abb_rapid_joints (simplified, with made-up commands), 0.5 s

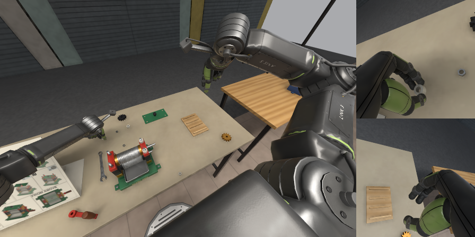R joints 110 72 -81 125 -107 105 -99, 414 -337 1156, 1 1 -100, 82 -57 0, 29, tips 15 24 125, 24 69 126, 6 69 125, -10 40 66, -22 39 59. L joints 77 21 -101 66 -134 66 -89, 640 164 848, 0 -1 -100, -87 -50 0, 13, tips 15 -31 124, 24 -59 126, 6 -59 125, -10 -41 59, -21 -40 54. Torso joints 454. Base. Head -28 47. Camera 94 -39 1422, 60 -32 -73, -47 -88 0
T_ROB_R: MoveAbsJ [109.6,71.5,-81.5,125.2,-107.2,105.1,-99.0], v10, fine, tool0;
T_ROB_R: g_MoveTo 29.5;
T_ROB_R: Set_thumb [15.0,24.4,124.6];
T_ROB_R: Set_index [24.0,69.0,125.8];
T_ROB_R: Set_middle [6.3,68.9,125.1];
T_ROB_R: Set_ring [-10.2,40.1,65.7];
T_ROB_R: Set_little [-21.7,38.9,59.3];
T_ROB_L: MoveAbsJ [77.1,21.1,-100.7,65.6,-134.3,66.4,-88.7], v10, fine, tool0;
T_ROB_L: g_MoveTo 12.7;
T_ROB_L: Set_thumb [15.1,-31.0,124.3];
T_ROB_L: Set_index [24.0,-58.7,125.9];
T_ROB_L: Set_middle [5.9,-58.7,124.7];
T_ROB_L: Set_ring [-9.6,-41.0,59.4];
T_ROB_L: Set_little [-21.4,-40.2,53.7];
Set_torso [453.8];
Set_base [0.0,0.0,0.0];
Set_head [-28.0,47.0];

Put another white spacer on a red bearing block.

T_ROB_R: g_MoveTo 29.4;
T_ROB_R: Set_thumb [14.8,24.1,123.9];
T_ROB_R: Set_index [24.0,68.9,125.8];
T_ROB_R: Set_middle [6.4,69.0,124.9];
T_ROB_R: Set_ring [-10.3,40.3,65.4];
T_ROB_R: Set_little [-21.4,38.9,59.3];
T_ROB_L: MoveAbsJ [77.6,21.7,-100.7,66.9,-134.1,66.8,-88.9], v20, fine, tool0;
T_ROB_L: g_MoveTo 0.0;
T_ROB_L: Set_thumb [16.1,-38.0,122.3];
T_ROB_L: Set_index [23.0,-53.9,124.6];
T_ROB_L: Set_middle [5.9,-55.7,123.7];
T_ROB_L: Set_ring [-10.6,-41.8,58.0];
T_ROB_L: Set_little [-21.6,-41.6,52.3];
Set_base [-0.1,0.1,0.0];
